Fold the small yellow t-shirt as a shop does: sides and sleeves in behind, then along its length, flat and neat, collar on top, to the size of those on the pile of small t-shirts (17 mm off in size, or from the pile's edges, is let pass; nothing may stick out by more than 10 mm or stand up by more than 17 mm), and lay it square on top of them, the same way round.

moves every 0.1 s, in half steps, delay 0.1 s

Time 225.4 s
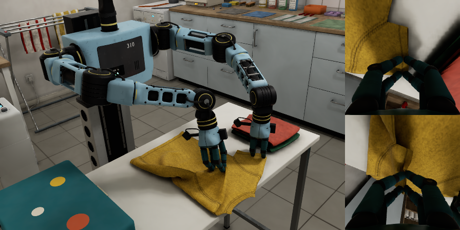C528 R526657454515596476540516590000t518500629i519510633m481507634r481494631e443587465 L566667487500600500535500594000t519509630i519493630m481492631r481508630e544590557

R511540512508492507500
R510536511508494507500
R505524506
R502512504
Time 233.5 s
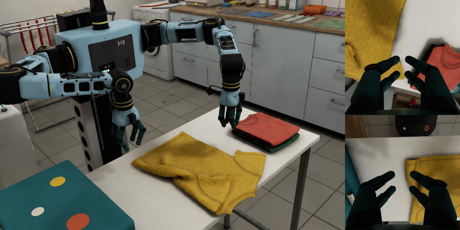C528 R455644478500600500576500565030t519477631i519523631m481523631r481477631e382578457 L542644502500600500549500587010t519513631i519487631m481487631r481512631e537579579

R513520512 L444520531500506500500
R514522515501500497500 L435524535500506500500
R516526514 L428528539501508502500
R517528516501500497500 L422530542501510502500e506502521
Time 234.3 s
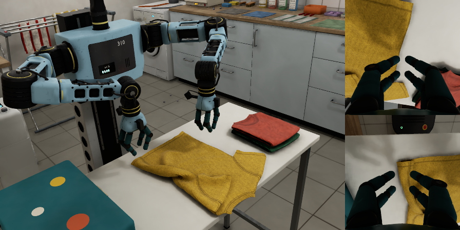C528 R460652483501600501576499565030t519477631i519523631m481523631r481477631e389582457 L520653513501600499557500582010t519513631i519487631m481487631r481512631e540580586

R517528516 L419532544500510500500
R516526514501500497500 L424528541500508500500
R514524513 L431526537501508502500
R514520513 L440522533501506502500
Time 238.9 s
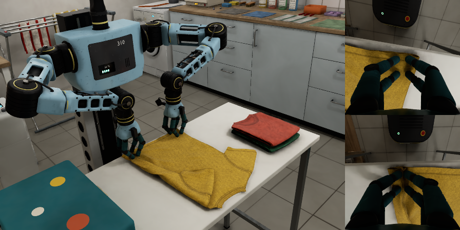C528 R452666497503600502576496565000t519493632i519509632m481511631r481490631e388587457 L492667532500600500564500577009t519513631i519487631m481487631r481514631e540587586

Rt500502499i500497499r500504500 Lt500500499r500500501
Rr500505500
hold
Rr500505500
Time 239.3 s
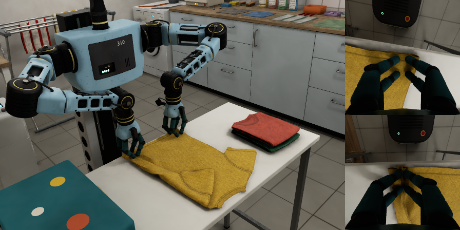C528 R452666497503600502576496565000t519493632i519509633m481512631r481495631e388587457 L492667532500600500564500577009t519513631i519487631m481487631r481513631e540587586

Rt500503499i500495498r500501500
Rt500515493i500477488m500481491r500517490
Rt500526484i500462473m500465478r500532475 Lt500500501
Rt500533475i500454458m500457464r500539461 Lr500499500
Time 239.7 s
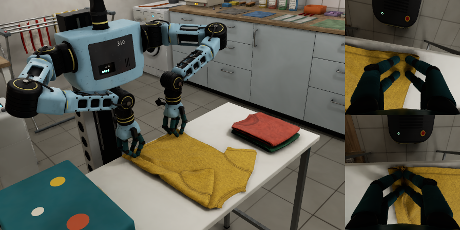C528 R452666497503600502576496565000t519494632i519508632m481509630r481499630e388588457 L492667532500600500563500577009t519513631i519487631m481487631r481513631e540587586

Rm500459465r500538462
Rm500460466r500538463
Rt500528479i500457460
Lt500501500
R502494504 Li500500501
R505488506
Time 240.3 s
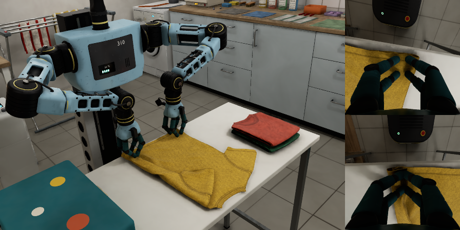C528 R452666497503600502576496565000t518498629i519506631m481508630r481499629e388588457 L492667532500600500563500577009t519513631i519487631m481487631r481512631e540587586

R509482509 Lr500500499
R510476511 Lr500501499
R510476511
R510476511 Li500499500
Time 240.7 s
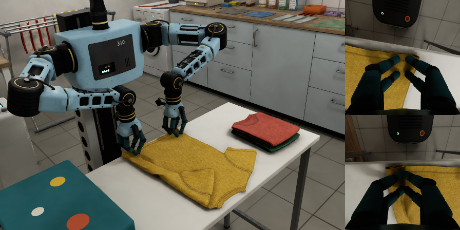C528 R453663498503600502576496565000t518498629i519506631m481508630r481499629e390586457 L492667532500600500563500577009t519513631i519488631m481487631r481513630e540587586

R506484508
Lr500500501
Lt499500500
R499498503 Li500499500
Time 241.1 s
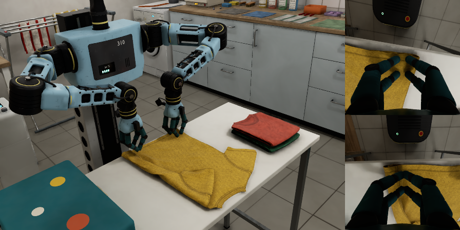C528 R454661499503600502576496565000t518498629i519506631m481508630r481499629e391586457 L492667532500600500563500577009t518513631i519488631m481487631r481513631e540587586

Rt500524483i500461467m500464472r500534470
Rt500518488i500467476m500471480r500527478
Rt500513492i500475484m500479487r500519486
Rt500507495i500484490m500489493r500510492 Lt501500500
R501500502t500500499i500495496m500499498r500501498
Rt500498500i500498498m500502500r500498500
Ri500498499m500502500
Ri500498499
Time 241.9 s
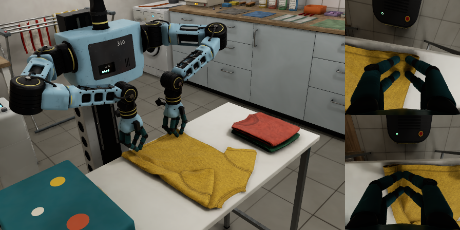C528 R454661499503600502576496565000t518494630i519507630m481511629r481496629e391586457 L492667532500600500563500577009t519513631i519487631m481487631r481512631e540587586

Rt500495501i500504501m500506502r500494502
Rt500497501i500501501m500502502r500497502
hold
R498500501t500486501i500515501m500508501r500485501 Lr500501500
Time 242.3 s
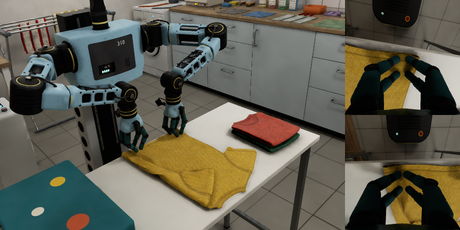C528 R454661499503600502576496565002t518490631i519509631m481514631r481493631e391586457 L492667532500600500564500577009t519513631i519487631m481487631r481512631e540587586

R497502499t500482500i500519500m500513500r500480500
R496502497498500501500t500484500r500482500
R495502496i500509499
R495502496t500498500m500503500r500496500 Li500498501
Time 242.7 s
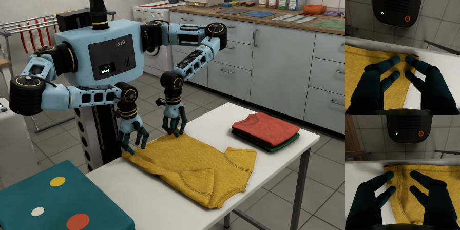C528 R454662499502600502576497565037t518473631i519526631m481526631r481475631e391586457 L492667532500600500564500577009t519513631i519487631m481487631r481513631e540587586

R494502496498500501500
R494502496t500501500 Lm500500501
R494502496
Ri500499500m500499500 Lt500500501
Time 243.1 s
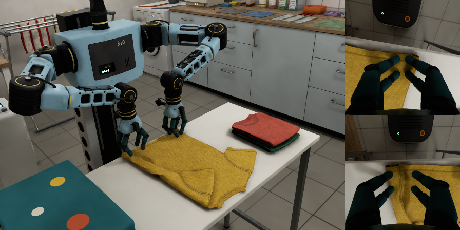C528 R453662498502600501576498565037t518473631i519527631m481526631r481474631e391586457 L492667532500600500564500577009t519513631i519487631m481487631r481513631e540587586

R497500499t500501500r500501500
Lr500501501
Li500499500
R498502501
R498506501
R498512501 Lm500500499
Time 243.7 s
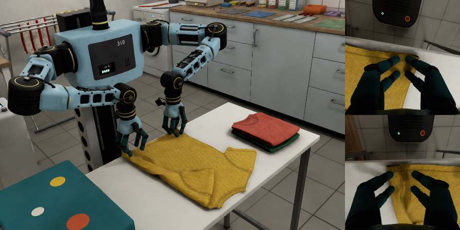C528 R453662498502600501576498565036t518474631i519526631m481526631r481474631e390586457 L492667532500600500564500577010t519512632i519487631m481487632r481513631e540587586

R498518501 Lt500500499
R499522503
R499520503
R498516501
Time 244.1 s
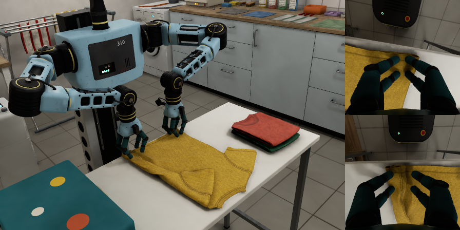C528 R453665498502600501576498565035t518474631i519526631m481526631r481474631e391588457 L492667532500600500564500577009t519512631i519487631m481488631r481513631e540587586

R500510500 Li500500501
hold
Lr500500499
hold
